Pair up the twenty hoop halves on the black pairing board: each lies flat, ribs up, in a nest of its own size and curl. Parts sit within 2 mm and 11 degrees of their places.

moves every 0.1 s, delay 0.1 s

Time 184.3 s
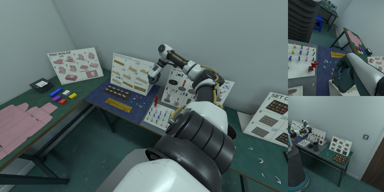C547 R518617391500600500414500449000t518538607i519552608m507544568r490541560l479540554e570569334 E452547

B489491480
B485489474
B483486469
B480483464
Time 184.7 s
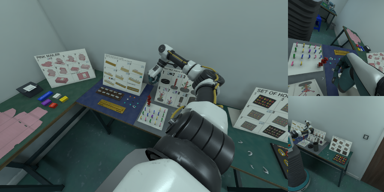C547 R518617391500600500414500449000t518538607i519552608m507544568r490541560l479540554e571568334 E452547

B477481459
B475480455
B473479451
B471478448
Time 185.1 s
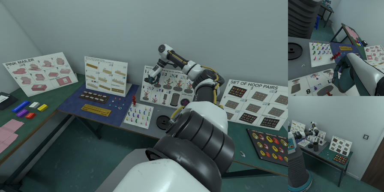C547 R518617391500600500414500449000t518538607i519552608m507544568r490541560l479540554e566569335 E452547

B469476445
B467474442
B467474441
B466474439
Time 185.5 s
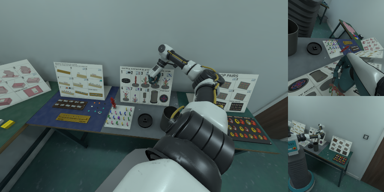C547 R518617391500600500414500449000t518538607i519552608m507544568r490541560l479540554e565568336 E452547

B466474438
B465473437
B465473438
B466473440
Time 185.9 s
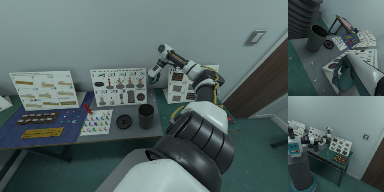C547 R518617391500600500414500449000t518538607i519552608m507544568r490541560l479540554e565568336 E452547

B467474441
B468475443
B470477446
B472478449
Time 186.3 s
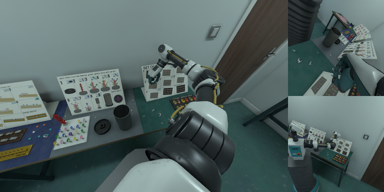C547 R517617391500600500414500449000t518538607i519552607m507544568r490541560l479540554e565568336 E452547

B474480454
B476481457
B479483462
B481485466
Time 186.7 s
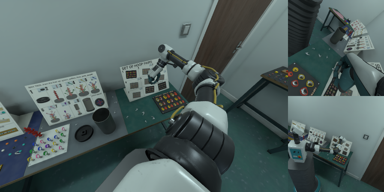C547 R517617391500600500414500449000t518538607i519552607m507544568r490541560l479540554e566568336 E452547

B484487471
B488489477
B491492483
B494495489
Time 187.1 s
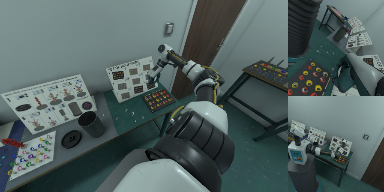C547 R517617391500600500414500449000t518538607i519552607m507544568r490541560l479540554e568568335 E452547

B497498494
hold
hold
hold
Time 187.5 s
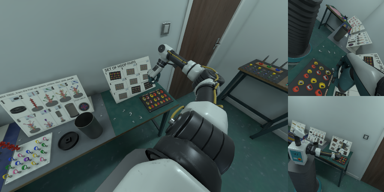C547 R517617391500600500414500449000t518538607i519552607m507544568r490541560l479540554e569568335 E452547

hold
hold
hold
hold
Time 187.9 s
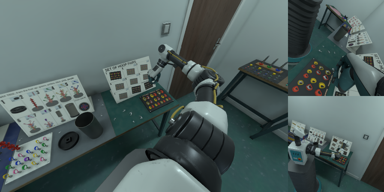C547 R518617391500600500414500449000t518538607i519552607m507544568r490541560l479540554e570569334 E452547

R503504497500499500500
R509511497500498500500
R515519496500496500500
R520526495500495500500
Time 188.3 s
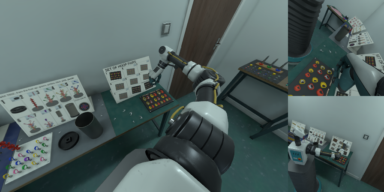C547 R520621391500600500415500448000t518538607i519552607m507544568r490541560l479540554e570568334 E452547

R524533494500494500500
R528537493500493500500
R530539493501493500500
R530539493501493499500
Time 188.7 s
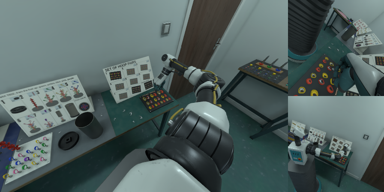C547 R530635389500600500420499440000t518538607i519552607m507544568r490541560l479540554e571571333 E452547

R527538494500493499500
R523536494500493500500
R516531495500494500500
R509524496501496499500
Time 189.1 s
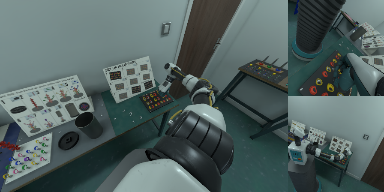C547 R541651387499600500426499433000t518538607i519552607m507544568r490541560l479540554e569581331 E452547

R503514497501497499500
R501507498
R500502498t501503498i500498499l500500501
hold
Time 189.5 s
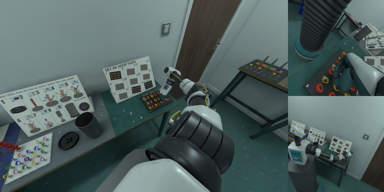C547 R543657387500600500428500430000t518538607i519552607m507544568r490541560l479540554e565586331 E452547

hold
hold
hold
R499502498
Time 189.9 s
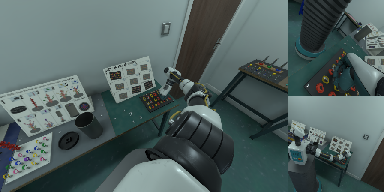C547 R543657387500600500428500430000t518538606i519552608m507544568r490541560l478540555e565587331 E452547

R499507498
R498509498499500500500
R498508498
R498505498
